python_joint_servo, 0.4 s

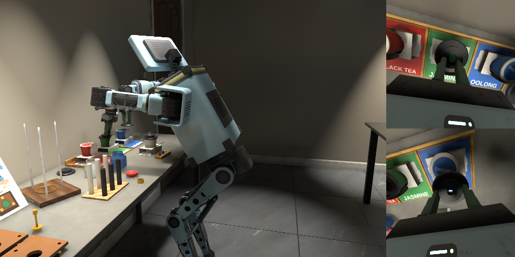R joints 129 38 -98 96 97 -87 58, 537 -188 153, -1 0 -100, 0 -100 0, 54. L joints 127 12 -101 87 83 -78 77, 565 9 127, 25 0 -97, 1 -100 0, 22. Torso joints 365. Base. Camera -441 1565 533, 28 -94 -21, -96 -28 -1
right.servo_j([2.244, 0.658, -1.702, 1.676, 1.692, -1.523, 1.004])
right.gripper.move(0.054)
left.servo_j([2.222, 0.209, -1.761, 1.526, 1.452, -1.353, 1.347])
left.gripper.move(0.022)
torso.move(0.365)
base.move(0.000, 0.000, 0.000)

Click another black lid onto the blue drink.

right.servo_j([2.205, 0.502, -1.700, 1.339, 1.683, -1.520, 0.826])
right.gripper.move(0.051)
left.servo_j([2.240, 0.241, -1.837, 1.786, 1.211, -1.312, 1.635])
torso.move(0.369)
